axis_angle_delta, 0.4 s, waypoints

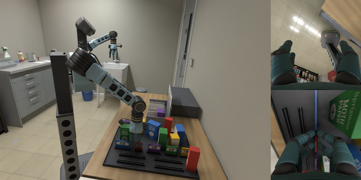R 217 -546 911, 0 0 -100, 53 85 0, 2, tips 19 -9 132, 19 10 131, -19 10 131, -19 -10 131. L 381 359 1221, 0 0 -100, 0 -100 0, 112, tips 19 66 131, 19 -66 131, -19 -66 131, -19 66 131. Base. Camera -73 -1109 1431, 41 85 -34, 90 -42 4

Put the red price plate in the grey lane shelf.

right position: -0.1 0.0 2.6; rotation: 0.27 0.82 -0.50 0.1; gripper: 0.0; thumb: 0.0 0.5 -0.1; index: 0.0 -0.6 -0.2; middle: 0.0 -0.7 -0.2; ring: 0.0 0.6 -0.2
left position: 0.0 0.0 0.0; rotation: -0.66 -0.75 0.07 0.1
base: 0.0 0.0 0.0
